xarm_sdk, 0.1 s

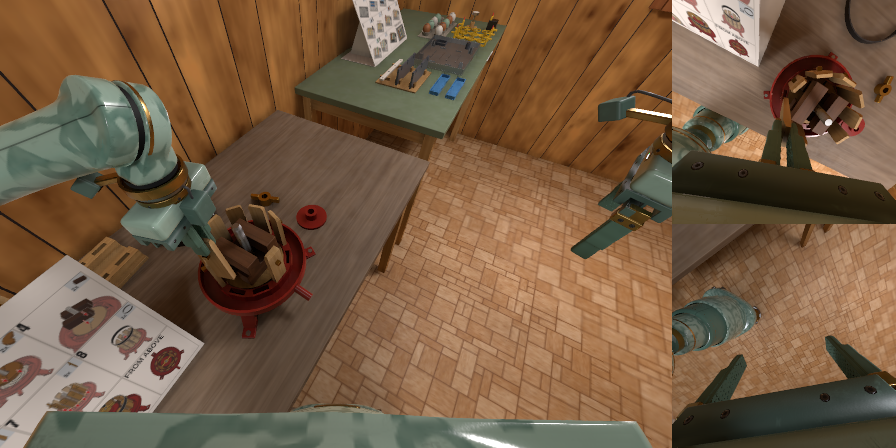R 365 -371 323, 1 1 -100, 70 -71 0, 110. L 355 212 273, 0 0 -100, 98 -21 0, 9. Base. Camera 126 1 630, 60 1 -80, 1 -100 0
right.set_servo_cartesian([365.4, -371.3, 322.8, 179.9, -0.7, 44.8])
right.set_gripper_position(850)
left.set_servo_cartesian([355.0, 211.8, 273.1, -180.0, 0.3, 78.1])
left.set_gripper_position(67)
base.move(0.0, 0.0, 0.0)

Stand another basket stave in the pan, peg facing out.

right.set_servo_cartesian([365.0, -370.9, 323.1, 179.9, -0.7, 44.8])
left.set_servo_cartesian([354.0, 212.8, 247.1, -180.2, 0.5, 78.4])
left.set_gripper_position(0)
